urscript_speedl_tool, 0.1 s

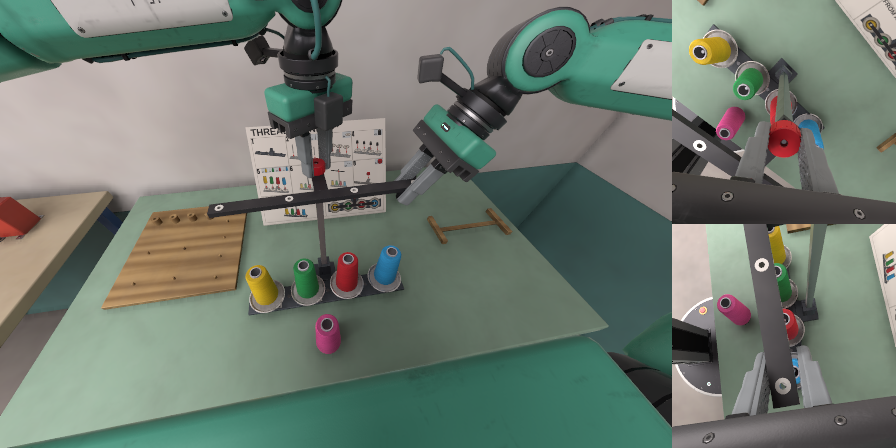R 111 238 291, -51 85 -8, -17 -1 99, 24. L -33 209 323, 0 100 1, 73 -1 68, 26. Base. Camera 1318, 0 74 67, 100 0 0

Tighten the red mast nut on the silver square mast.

speedl(in_tool([0.003, 0.004, 0.002, 0.00, 0.00, 0.00]), a=5) # right
rq_move(199) # right
speedl(in_tool([-0.001, -0.003, 0.010, 0.00, -0.02, 2.08]), a=5) # left
rq_move(254) # left
set_base([0.000, 0.000, 0.00])
